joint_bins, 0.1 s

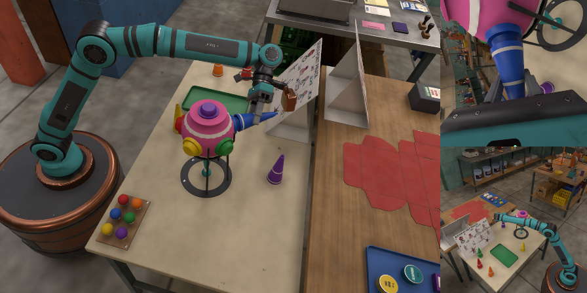R joints 17 29 69 -53 98 -5, 804 -418 250, -45 -69 -57, -1 64 -76, 41. Base. Camera 441 -1004 928, 25 59 -77, 94 -33 6

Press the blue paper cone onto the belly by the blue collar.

128 127 130 128 127 129 73 128 128 128
